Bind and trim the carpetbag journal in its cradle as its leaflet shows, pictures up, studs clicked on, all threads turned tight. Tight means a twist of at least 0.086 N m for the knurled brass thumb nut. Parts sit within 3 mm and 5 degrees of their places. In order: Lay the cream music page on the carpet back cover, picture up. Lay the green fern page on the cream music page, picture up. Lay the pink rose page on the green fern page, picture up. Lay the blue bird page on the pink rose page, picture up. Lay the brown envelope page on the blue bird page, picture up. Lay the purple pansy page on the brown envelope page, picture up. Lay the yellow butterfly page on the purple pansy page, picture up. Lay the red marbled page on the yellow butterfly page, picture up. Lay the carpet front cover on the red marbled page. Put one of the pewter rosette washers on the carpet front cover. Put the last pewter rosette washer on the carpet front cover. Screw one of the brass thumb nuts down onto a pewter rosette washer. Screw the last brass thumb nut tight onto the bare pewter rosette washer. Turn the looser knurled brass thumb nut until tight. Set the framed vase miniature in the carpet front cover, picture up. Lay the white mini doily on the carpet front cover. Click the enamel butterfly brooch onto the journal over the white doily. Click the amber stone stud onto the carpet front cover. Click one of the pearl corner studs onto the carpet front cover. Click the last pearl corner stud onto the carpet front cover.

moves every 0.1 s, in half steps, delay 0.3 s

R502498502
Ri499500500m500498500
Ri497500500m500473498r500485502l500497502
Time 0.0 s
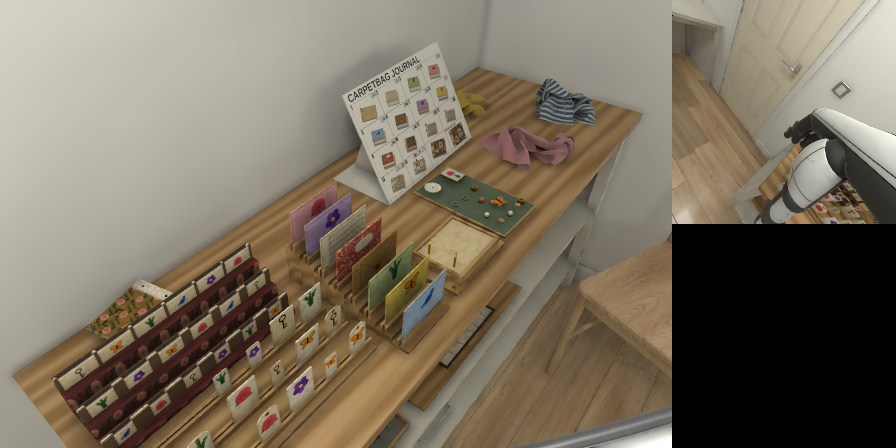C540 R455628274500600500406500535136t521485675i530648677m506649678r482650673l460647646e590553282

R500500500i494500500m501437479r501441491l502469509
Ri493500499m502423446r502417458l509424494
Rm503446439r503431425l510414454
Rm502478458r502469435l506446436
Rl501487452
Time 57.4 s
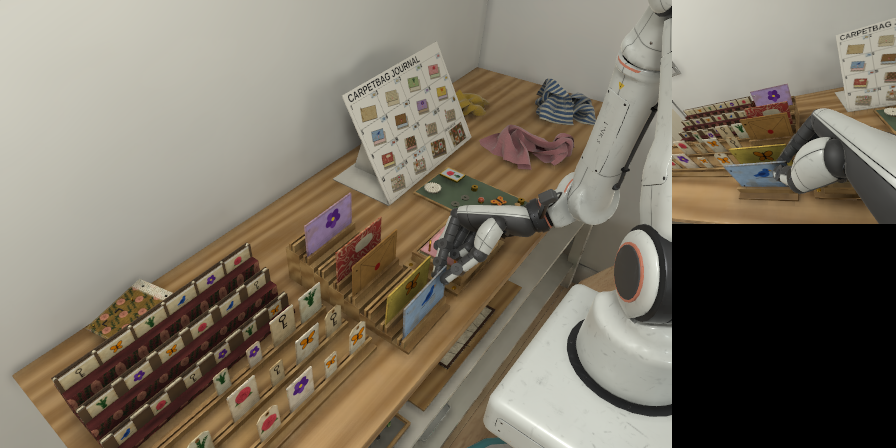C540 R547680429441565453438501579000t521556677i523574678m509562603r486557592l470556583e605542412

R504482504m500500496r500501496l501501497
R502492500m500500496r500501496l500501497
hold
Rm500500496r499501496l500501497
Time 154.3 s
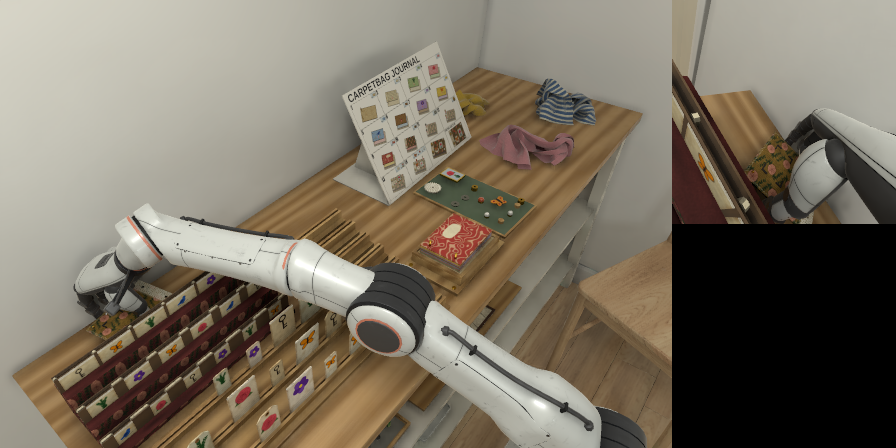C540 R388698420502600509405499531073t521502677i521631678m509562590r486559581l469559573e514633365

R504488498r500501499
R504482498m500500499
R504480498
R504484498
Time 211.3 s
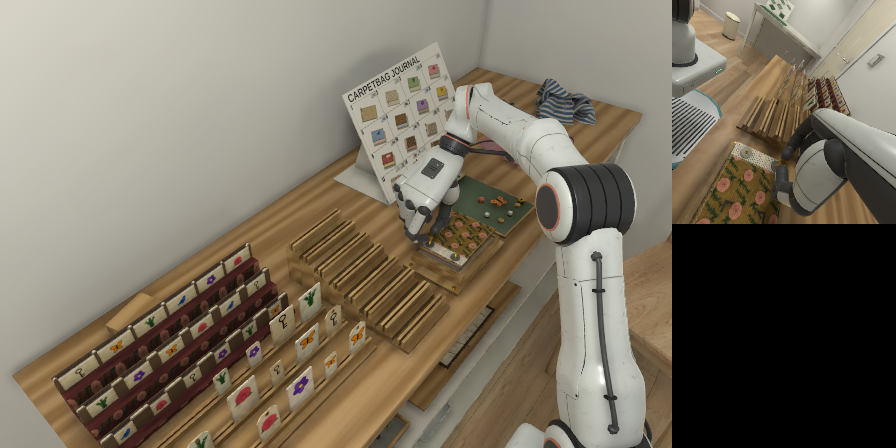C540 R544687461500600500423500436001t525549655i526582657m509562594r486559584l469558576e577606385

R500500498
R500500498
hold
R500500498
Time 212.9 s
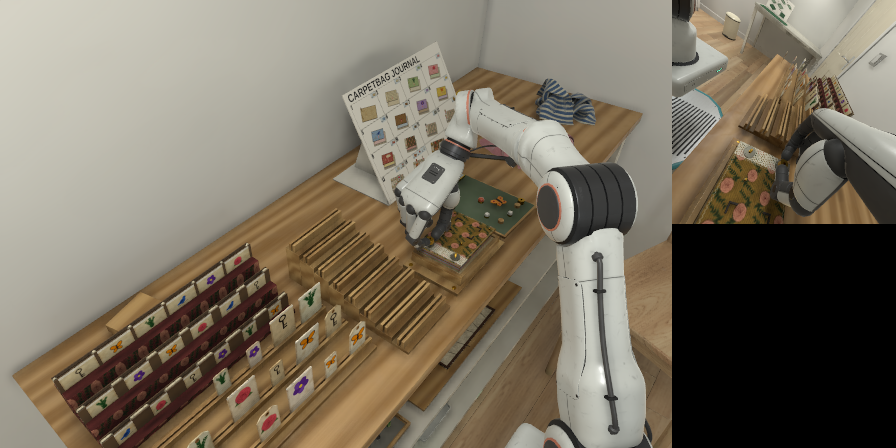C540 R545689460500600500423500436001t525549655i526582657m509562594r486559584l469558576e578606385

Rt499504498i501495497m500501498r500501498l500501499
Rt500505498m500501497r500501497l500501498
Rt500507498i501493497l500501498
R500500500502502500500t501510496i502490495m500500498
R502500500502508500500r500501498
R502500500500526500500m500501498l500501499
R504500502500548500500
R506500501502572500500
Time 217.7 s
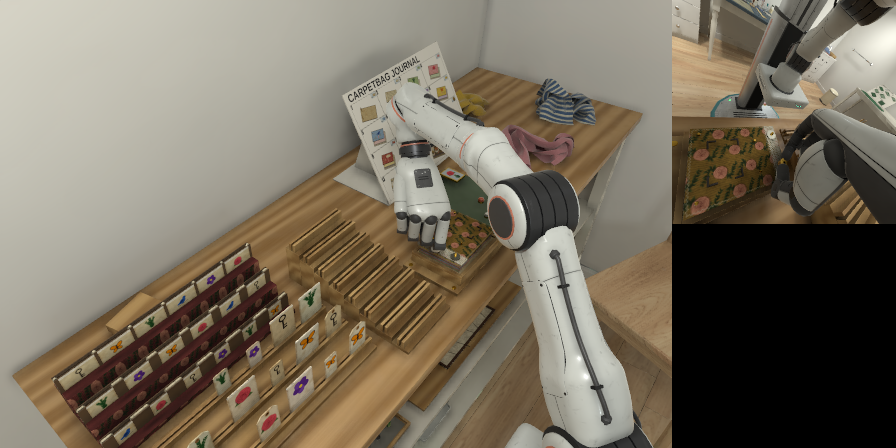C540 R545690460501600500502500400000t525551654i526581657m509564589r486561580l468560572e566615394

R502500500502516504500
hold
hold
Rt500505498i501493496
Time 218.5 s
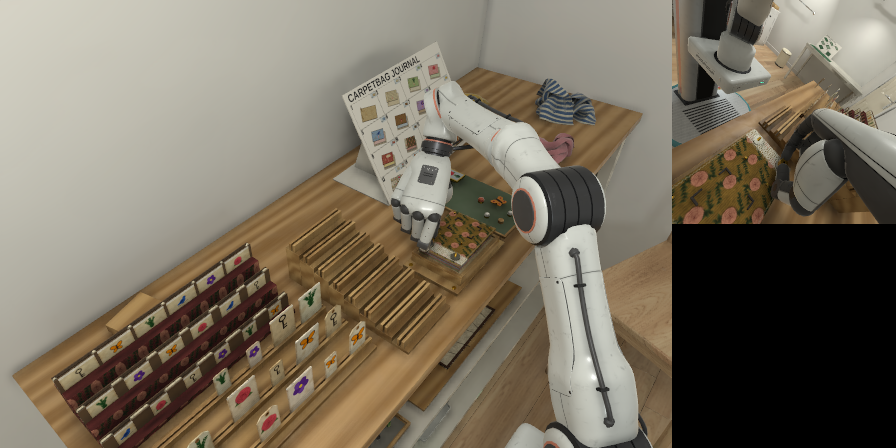C540 R545690460500600500457500409000t525551654i526581656m509564589r486561580l468560572e572612392

R500496496500456500500t500497500i500502500
R500496496500440500500t500496500i500503499
R498498496500430500500t500498500
R498500496500420498500i500503500m500498506r500497504l501497503
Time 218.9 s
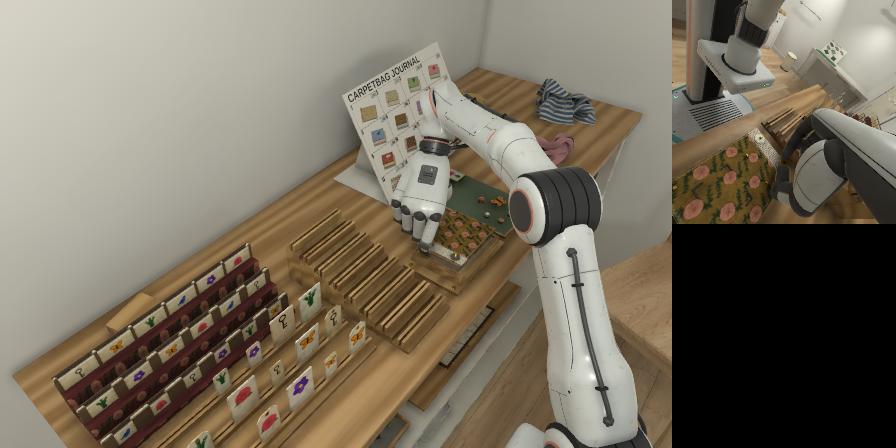C540 R545689460500600500466500406004t525549654i526584657m509564589r486561580l468560572e571613393

R499500494500408498500t500499501m500497510r500496505l500498504
R501498492500402496500i499501500m500497511r500498509l501497508
R503498492500398496500i499500500m500500509r500500506l501500505
R503498494500396496500m500501506r500500504l501500503
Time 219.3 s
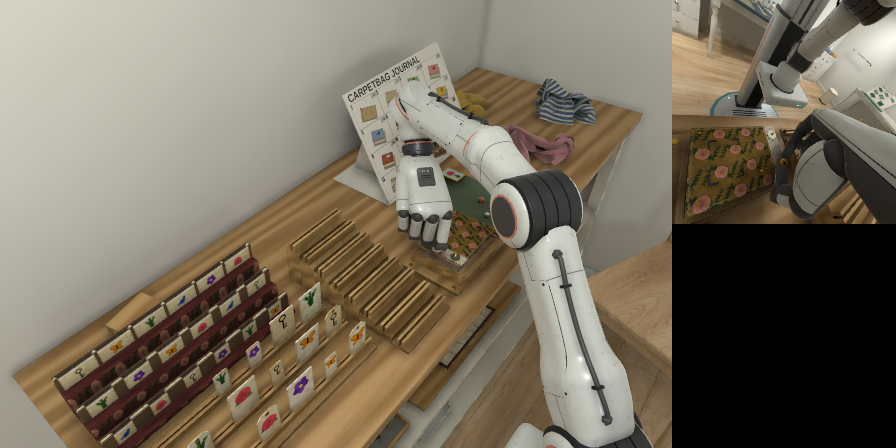C540 R545689460499600501518501402008t525546653i526587656m509564590r486560581l469559573e565614393

R502496496500398496500m500500503r500500503l501500502
R502496496500396498500m499500502r500500503l500500502
R502496496500396498500r500500503l500500502
R504496496502396498500r500500503l500500502
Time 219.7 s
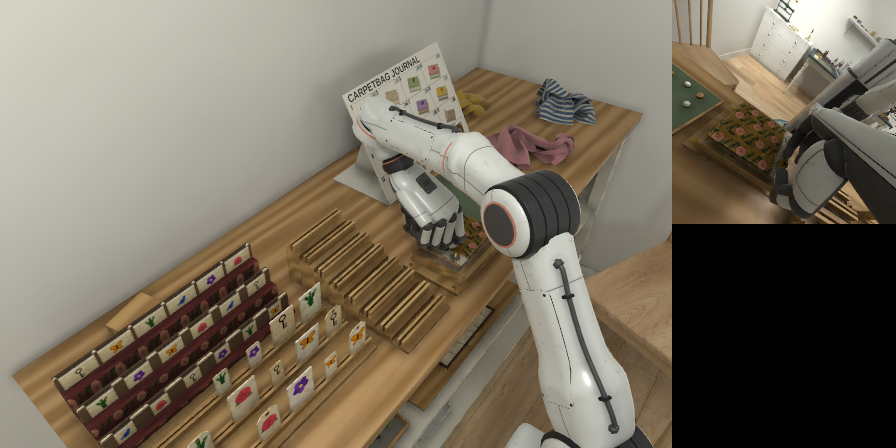C540 R545689459499600500581501441008t525545654i525588656m509562603r486558589l469557580e560607382

R502496496502398500500r500499502
R502496498502400500500
R502496498504400500500l501499501
R504496498504404502500
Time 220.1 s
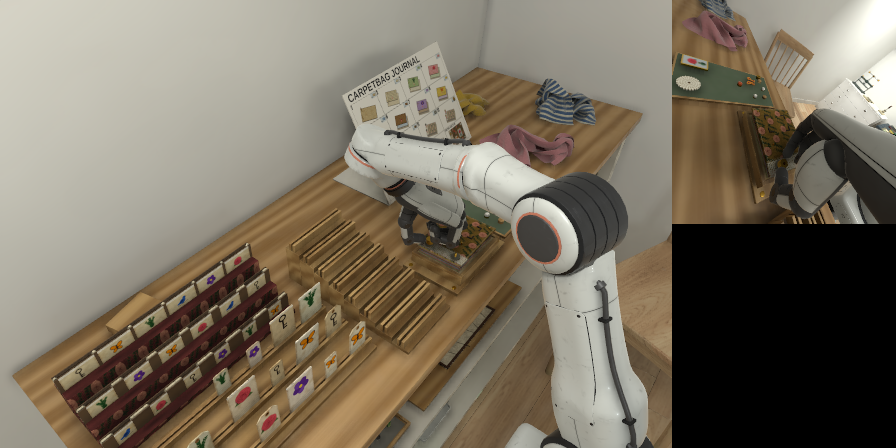C540 R546689459500600499599500516008t525545655i525588657m509561605r486558593l469557583e565597364

R504496498504412502500
R502496500504422502500
R500498500502432502500
R502496500502448504500
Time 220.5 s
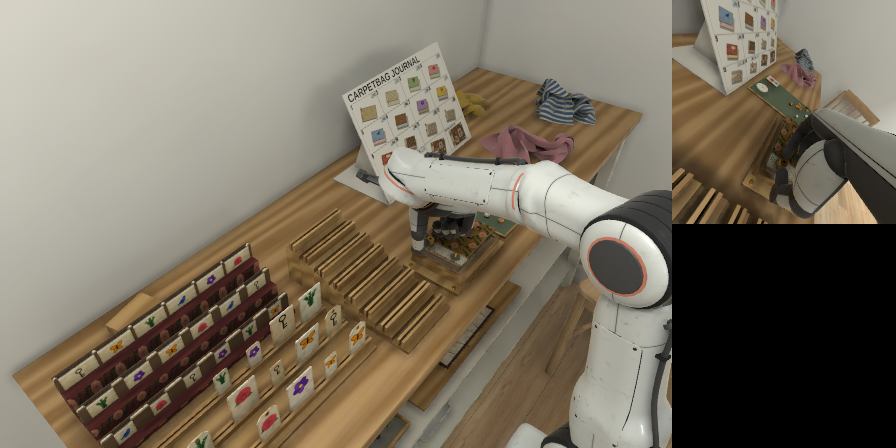C540 R546689459501600499561501579008t525545655i525588657m509561605r486557594l470556584e577590345

R502496500502458504500
R502496500502460502500
R502498500502460502500
R502498500502460502500
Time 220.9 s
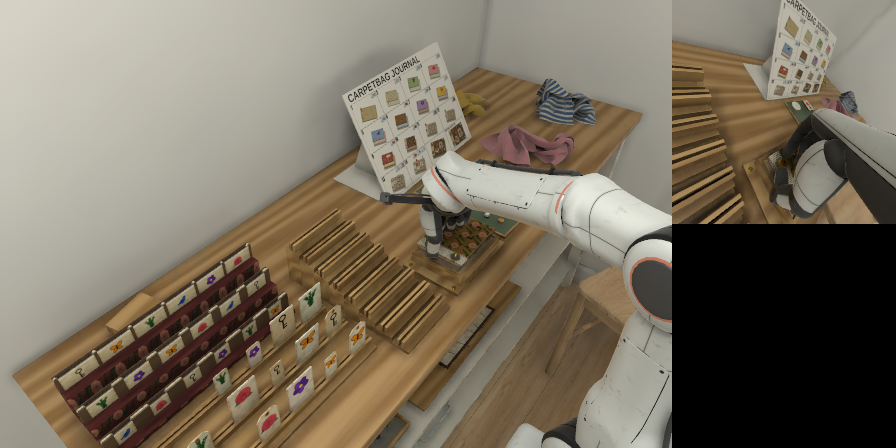C540 R546689459501600499514501599008t525545655i525588657m509561605r486557594l470555584e582589336

R502498500502462502500
R502498502502464502500
R500498502500464502500
R500498502500462502500
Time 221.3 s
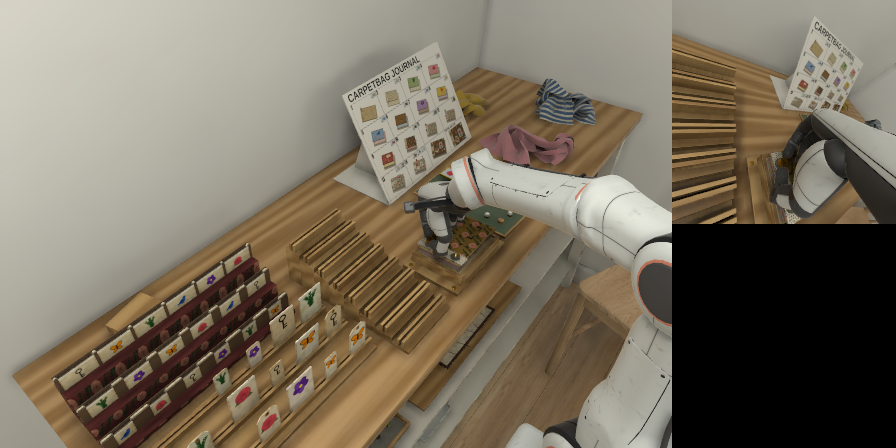C540 R547689459501600499483501599008t525545655i525588657m509561605r486557594l470555584e583589335

R500498502500460504500
R500498500500458504500
R500498500500454502500
R500498502500450502500
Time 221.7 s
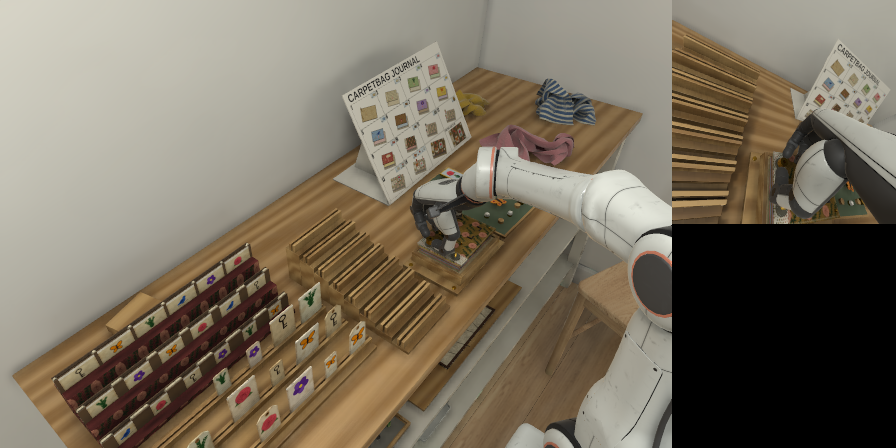C540 R547689460501600500456501590008t525545655i525588657m509561605r486557594l470555584e583589337

R500500502500450502500
R498500502498440502500
R498500502498428502500
R498500502498420502500
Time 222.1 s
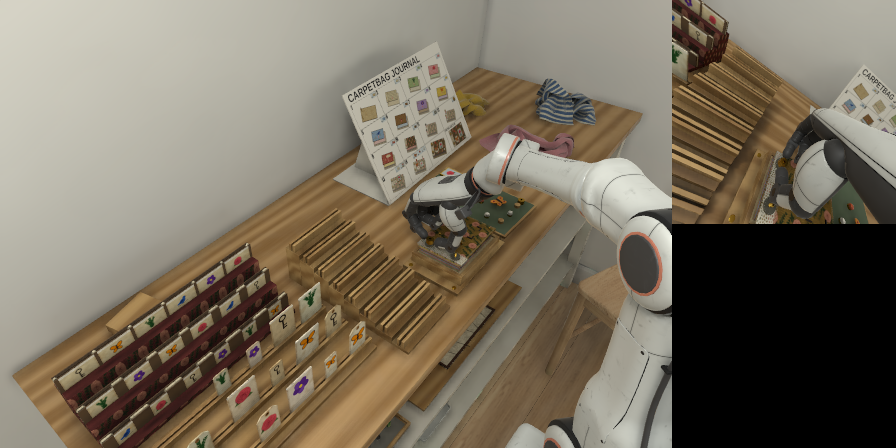C540 R547689460501600501428500569008t525545655i525588657m509561605r486557594l470555584e583590344

R498502500498412502500
R496502500496410502500
R498502500496426500500
R498502500496450500500
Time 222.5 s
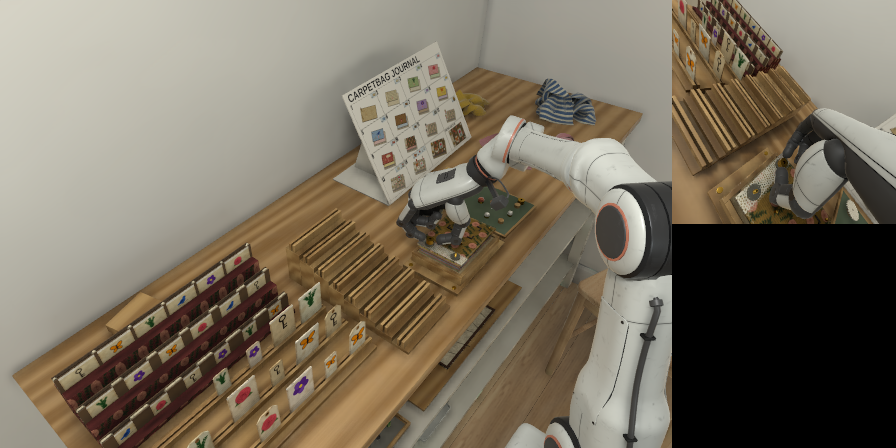C540 R546689461501600502403500524008t525545655i525588657m509561605r486557594l470555584e582593359

R498500498496474500500
hold
hold
hold
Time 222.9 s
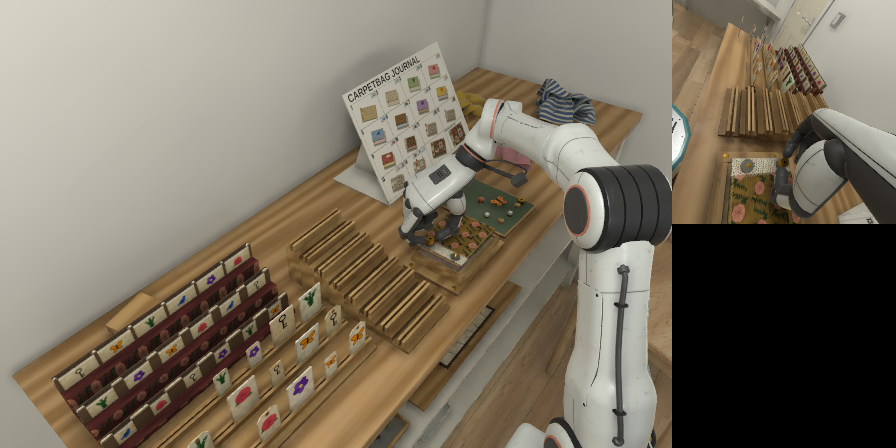C540 R545690461500600502405500469008t525545655i525588657m509561605r486557594l470555584e581599375

hold
Rt499504500i500496500
R500498498498502500500t500505500i501495500
Ri501495500
Rt500503500i501495500
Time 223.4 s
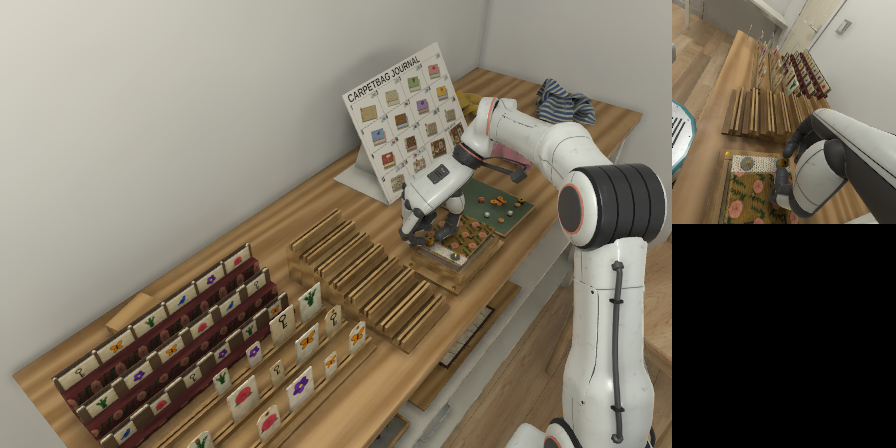C540 R545690461500600500406500466008t525545654i525588657m509561605r486557594l470555584e581600377

R500500498502502500500t500498500i500495500
Rt500500499i500498499
R502498498500502500500t501504498i501495497m500501497r500501496l500500497
R502498500500508500500t501509496i501492495m501500495r500500496l501500496
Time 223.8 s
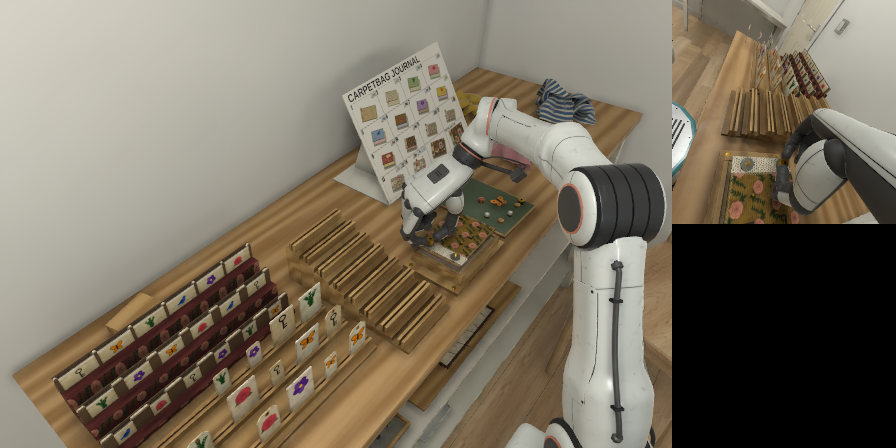C540 R545690461500600500406500467001t524550655i526583657m508561605r486557594l470555584e581600377

R502498500500526500500t501509496i501491495r500500496l501501496
R502498498500544500500t501510496i501490495m500500495r500500496l501501496
R504498496502568500500m500500496r500500496
R504498496502588500500t501509497m500500496r500501496l500501497
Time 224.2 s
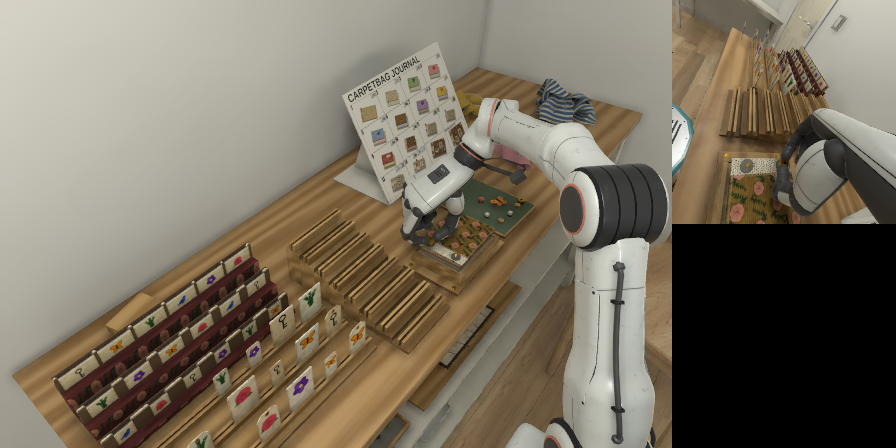C540 R545690461500600500404500473000t525550654i526582656m509562601r486557590l470556581e581600376

R504498496502590500500m500500496r500501496l500501497
R504498496504582500500m500500496r499501496l500501497
R503498494504574498500m500500496r499501496l500501497
R503498494504562498500m500501496r499501497l500501497
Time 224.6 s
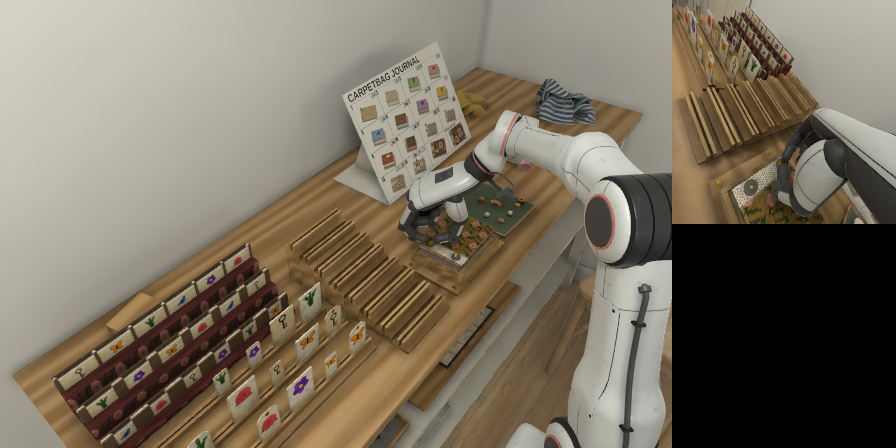C540 R546690461500600498404501527000t525551654i526582656m509562596r486558586l470557577e582594363

R502498496504552500500
R500498496502548498500m500502498r500502498l500501499
R500500496502546498500
R500500496502542498500
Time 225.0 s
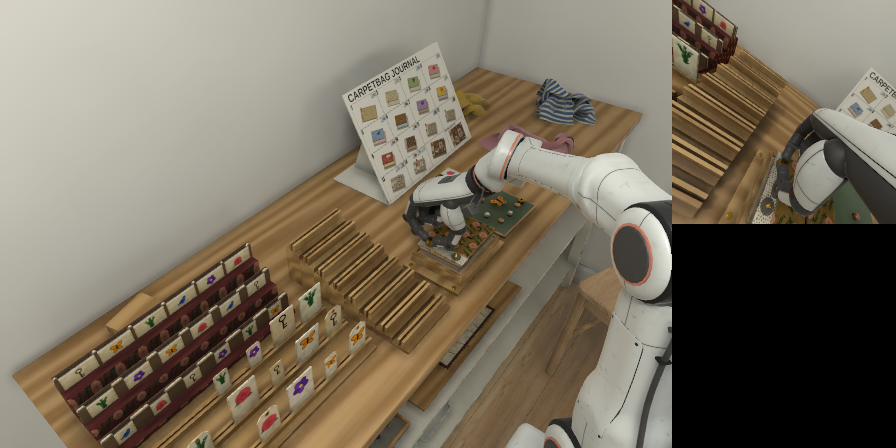C540 R546690460500600499430501571000t525551654i526582656m509562591r486559581l469559573e582590346

R500500496502538498500
R500500496502536498500
R500500496500536498500
R500500496500536498500
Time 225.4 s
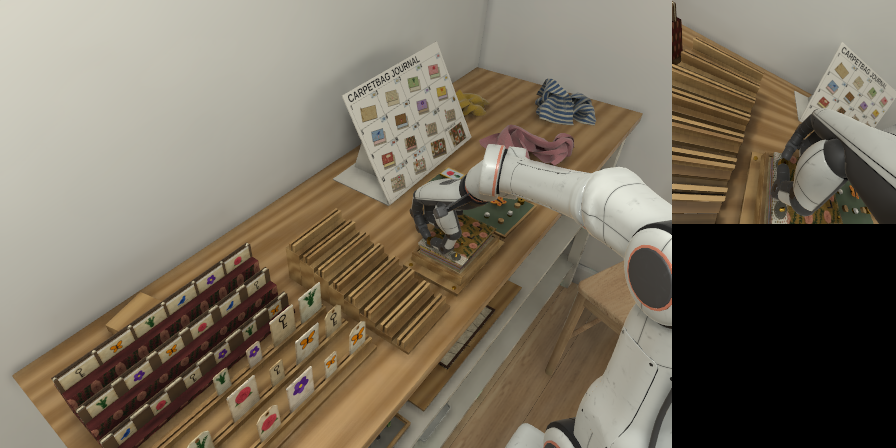C540 R547690460500600499458501591000t525551654i526582656m509564589r486560580l469559572e583589338

R500500496500538498500
R498500496500540498500
R498500496500542498500
R500500496500540498500
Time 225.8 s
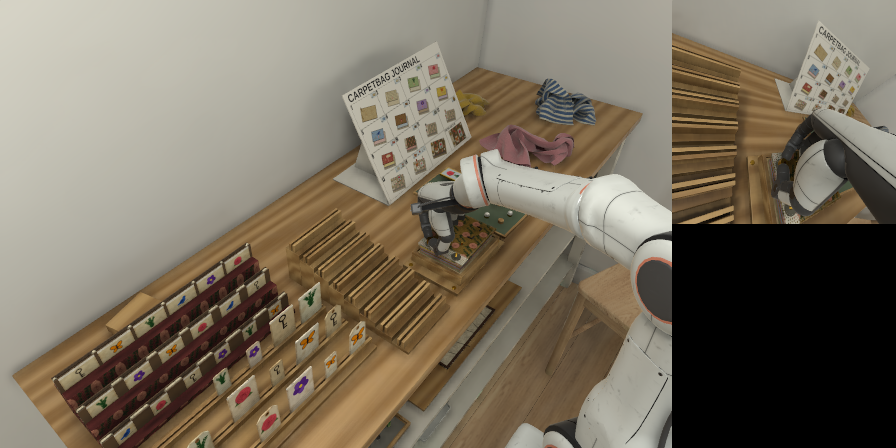C540 R547690460499600500484500599000t525551654i526582656m509564589r486560580l469559572e583589335

R500500496500540498500
R500500496500552498500
R498500496500570498500
R498500496500582498500
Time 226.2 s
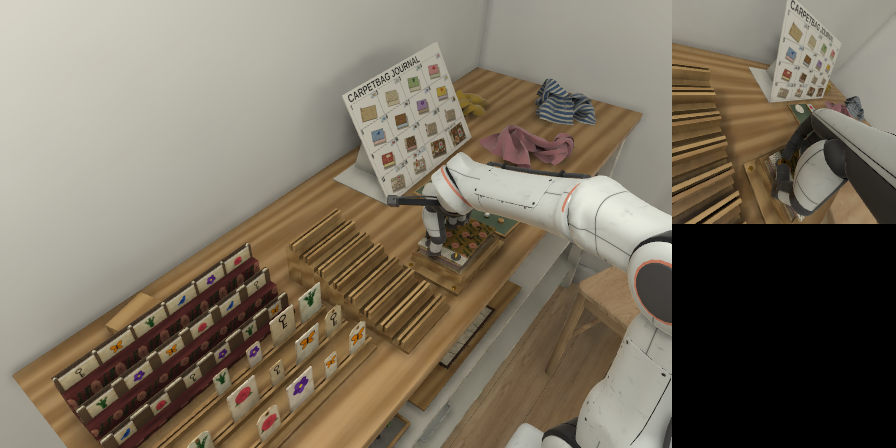C540 R547690460499600500515500599000t525551654i526582656m509564589r486560580l469559572e583589336

R498500496498590498500
R498498498498596498500
R496500498498598498500
R496502498496602498500
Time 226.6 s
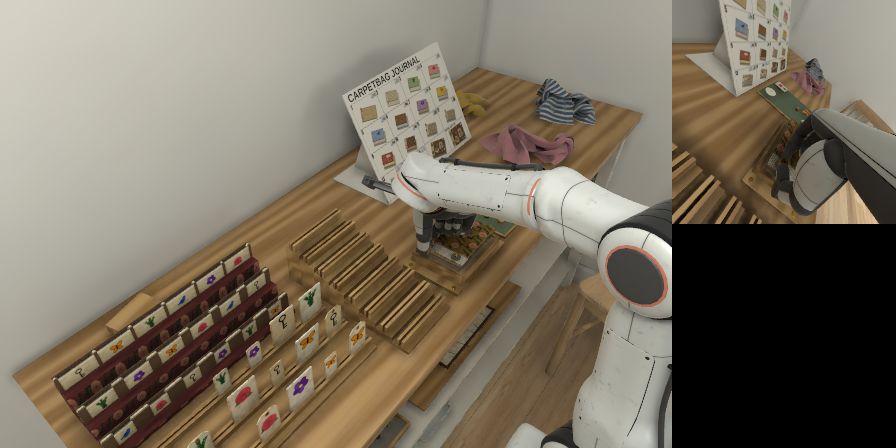C540 R546690459499600501565500576000t525551654i526582656m509564589r486560580l469559572e578590343

R496502500496602500500
R496502500496602500500
R496500500496602500500
R496500502496602500500
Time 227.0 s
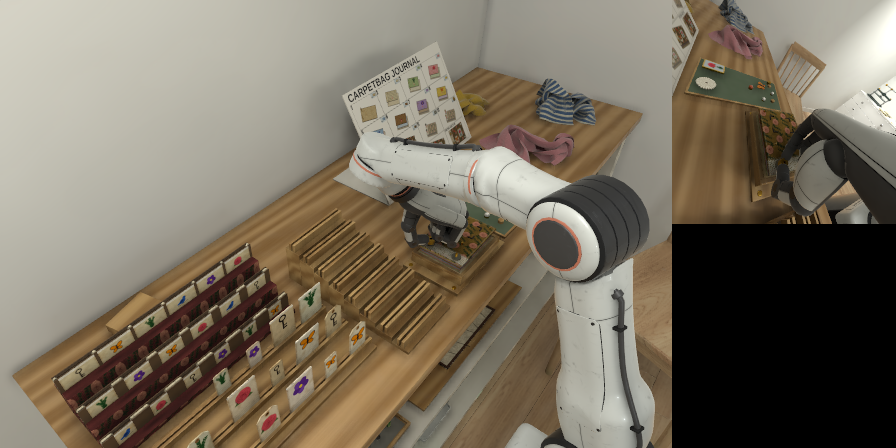C540 R546690459500600501599500511000t525551654i526582656m509564589r486560580l469559572e566595361

R498500502498604502500
R498500502498604502500
R500500502498602502500
R500500502500600502500
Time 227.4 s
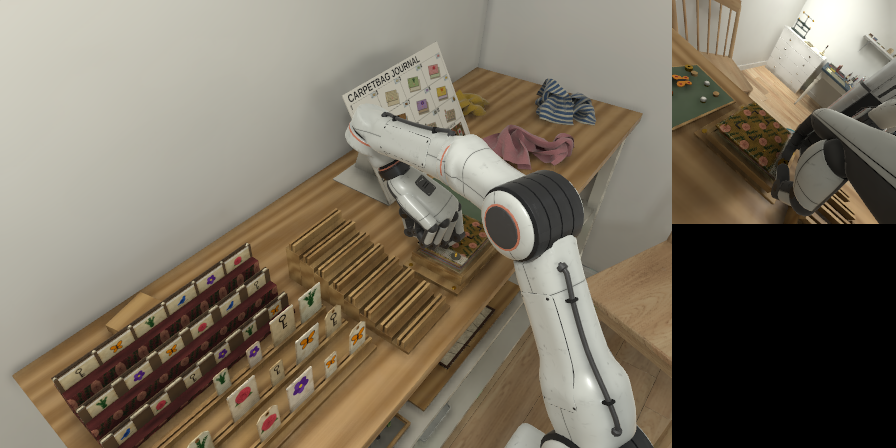C540 R545690459501600501578500438000t525551654i526582656m509564589r486560580l469559572e559607381

R500498502500590502500
R500498500500582504500
R502498500500572504500
R502498500502564504500
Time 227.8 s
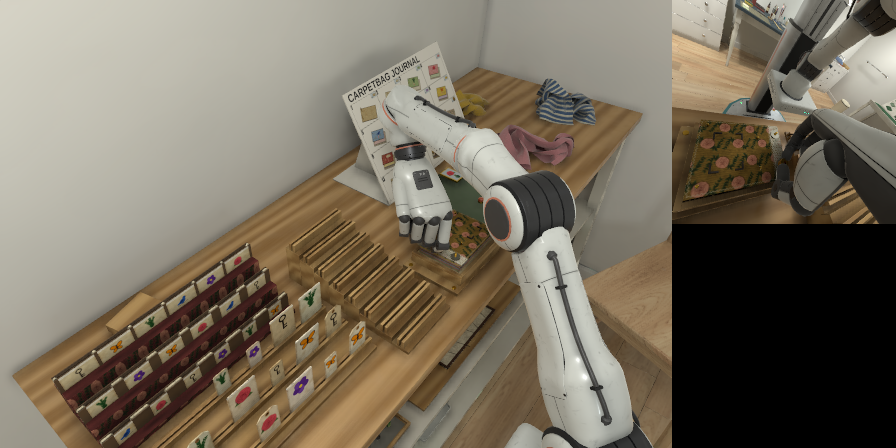C540 R545690460502600501513500401000t525551654i526582656m509564589r486560580l469559572e563615393

R500496500502546504500
R500496500502524504500
hold
hold
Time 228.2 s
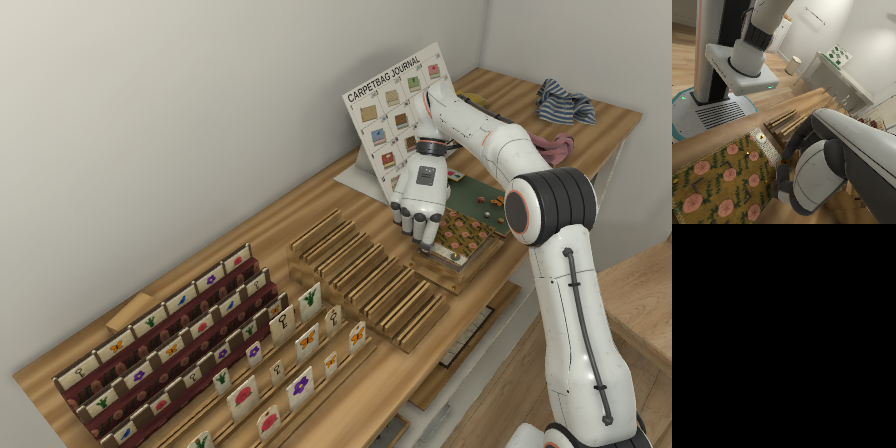C540 R545690460502600499463500407000t525551654i526582656m509564589r486560580l469559572e570613393

R500498498t501507497i502491496r500501499
R502498498502498500500t500503499i501496499
R502496498500496500500t500499500i500501500r500499500
R500496498500492500500r500499500
